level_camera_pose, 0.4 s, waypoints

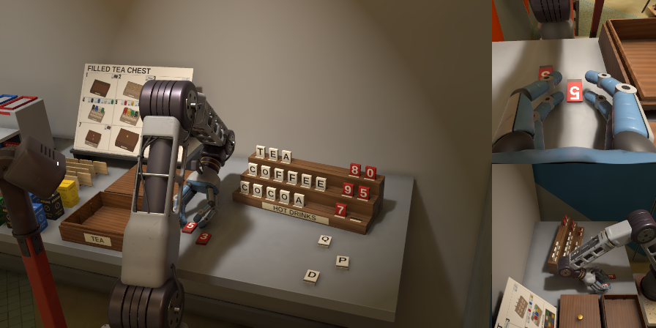R -188 702 1118, -31 56 -77, -93 -1 37, 34, tips 18 -25 147, 18 25 147, -18 25 147, -18 -25 147. Base. Camera 1510, -2 44 90, 100 6 0
R453675529469556423407499537034t500500500i500500500m500500500r500500500 B500500500

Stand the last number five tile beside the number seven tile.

R453676530467550420407499537034t500501500m500499500
